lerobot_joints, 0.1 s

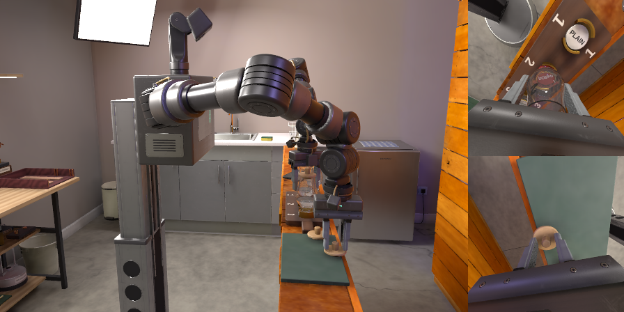R joints 104 42 -125 97 -64 7 54, 529 -360 1037, 0 0 -100, -100 1 0, 34. L joints 106 -2 -113 96 -65 13 123, 476 -2 1083, 0 0 -100, 91 42 0, 68. Torso joints 882. Base. Camera 399 -1245 1431, -13 97 -19, 99 13 -1
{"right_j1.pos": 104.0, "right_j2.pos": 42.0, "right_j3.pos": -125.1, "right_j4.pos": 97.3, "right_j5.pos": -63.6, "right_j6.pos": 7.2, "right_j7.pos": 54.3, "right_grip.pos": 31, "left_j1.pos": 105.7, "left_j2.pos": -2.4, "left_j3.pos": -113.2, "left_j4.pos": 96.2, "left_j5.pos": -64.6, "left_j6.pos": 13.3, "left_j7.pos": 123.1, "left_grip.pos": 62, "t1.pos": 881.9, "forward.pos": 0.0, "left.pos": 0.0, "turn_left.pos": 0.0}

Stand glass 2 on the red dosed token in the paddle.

{"right_j1.pos": 102.8, "right_j2.pos": 42.3, "right_j3.pos": -123.5, "right_j4.pos": 96.8, "right_j5.pos": -64.6, "right_j6.pos": 6.5, "right_j7.pos": 53.8, "right_grip.pos": 31, "left_j1.pos": 105.6, "left_j2.pos": -2.3, "left_j3.pos": -113.3, "left_j4.pos": 96.3, "left_j5.pos": -64.5, "left_j6.pos": 13.2, "left_j7.pos": 123.0, "left_grip.pos": 53, "t1.pos": 882.1, "forward.pos": -0.1, "left.pos": 0.0, "turn_left.pos": 0.0}
